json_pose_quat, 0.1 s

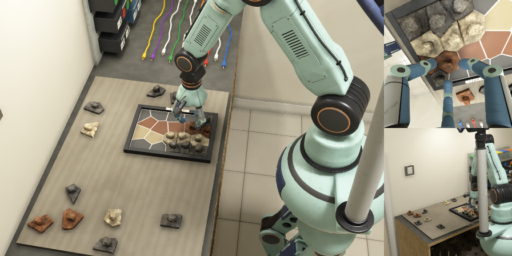R 386 -140 77, -2 0 -100, 67 -74 -1, 45, tips 0 -31 146, 26 15 146, -26 15 146. Base. Camera 222 876 1145, 11 -67 -73, -99 -17 1
{"arm": {"position": [0.386, -0.140, 0.077], "rotation": [0.003, -0.933, -0.358, 0.011], "gripper": 0.045, "thumb": [0.000, -0.031, 0.146], "index": [0.026, 0.015, 0.146], "middle": [-0.026, 0.015, 0.146]}, "base": [0.000, 0.000, 0.000]}

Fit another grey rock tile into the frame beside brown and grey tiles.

{"arm": {"position": [0.397, -0.109, 0.083], "rotation": [0.004, -0.945, -0.326, 0.011], "thumb": [0.000, -0.030, 0.147], "index": [0.027, 0.016, 0.146], "middle": [-0.027, 0.016, 0.146]}}
